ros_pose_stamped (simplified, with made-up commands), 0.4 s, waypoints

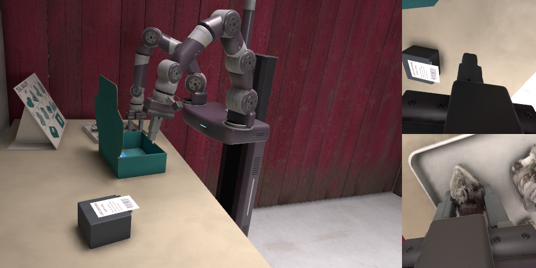R 307 -348 22, 0 -1 -100, 100 -2 0, 45. L 465 245 210, 21 -1 -98, -98 1 -21, 0. Base. Camera 859 1165 551, -51 -80 -30, -86 50 11
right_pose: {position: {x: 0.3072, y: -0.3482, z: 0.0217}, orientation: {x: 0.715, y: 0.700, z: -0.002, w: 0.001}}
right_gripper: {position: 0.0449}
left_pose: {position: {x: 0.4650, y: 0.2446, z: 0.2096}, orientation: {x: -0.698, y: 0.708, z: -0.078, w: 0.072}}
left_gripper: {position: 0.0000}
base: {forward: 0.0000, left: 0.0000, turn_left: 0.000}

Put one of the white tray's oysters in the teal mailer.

right_pose: {position: {x: 0.3075, y: -0.3476, z: 0.0526}, orientation: {x: 0.715, y: 0.700, z: -0.002, w: 0.001}}
right_gripper: {position: 0.0373}
left_pose: {position: {x: 0.4652, y: 0.2444, z: 0.2096}, orientation: {x: -0.698, y: 0.708, z: -0.078, w: 0.072}}
left_gripper: {position: 0.0001}
base: {forward: 0.0000, left: 0.0001, turn_left: 0.000}
